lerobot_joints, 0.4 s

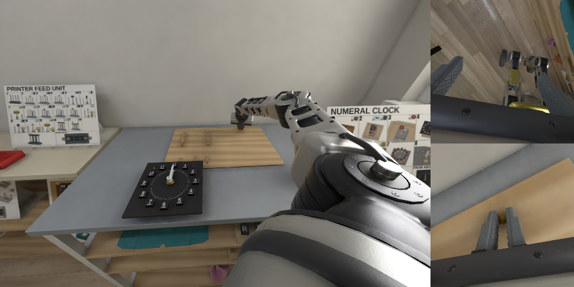R joints 91 67 -119 44 83 -44 -130, 483 -733 26, 29 -51 -81, -86 -50 0, 13. L joints 135 59 -100 104 120 -112 49, 360 279 317, 0 0 -100, 0 -100 0, 110. Torso joints 376. Base. Head -49 34. Camera 98 -67 427, 54 -62 -57, -75 -66 0
{"right_j1.pos": 90.8, "right_j2.pos": 67.0, "right_j3.pos": -118.5, "right_j4.pos": 44.4, "right_j5.pos": 82.7, "right_j6.pos": -43.7, "right_j7.pos": -130.4, "right_grip.pos": 12, "left_j1.pos": 135.4, "left_j2.pos": 58.6, "left_j3.pos": -100.4, "left_j4.pos": 103.5, "left_j5.pos": 120.5, "left_j6.pos": -111.8, "left_j7.pos": 48.8, "left_grip.pos": 100, "t1.pos": 375.9, "forward.pos": 0.0, "left.pos": 0.0, "turn_left.pos": 0.0, "pan.pos": -48.8, "tilt.pos": 34.4}

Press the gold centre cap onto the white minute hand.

{"right_j1.pos": 102.2, "right_j2.pos": 76.5, "right_j3.pos": -118.5, "right_j4.pos": 69.7, "right_j5.pos": 66.5, "right_j6.pos": -54.7, "right_j7.pos": -117.6, "right_grip.pos": 0, "left_j1.pos": 135.4, "left_j2.pos": 58.6, "left_j3.pos": -100.4, "left_j4.pos": 103.5, "left_j5.pos": 120.5, "left_j6.pos": -111.8, "left_j7.pos": 48.8, "left_grip.pos": 100, "t1.pos": 375.9, "forward.pos": 0.0, "left.pos": 0.0, "turn_left.pos": 0.0, "pan.pos": -48.8, "tilt.pos": 34.4}
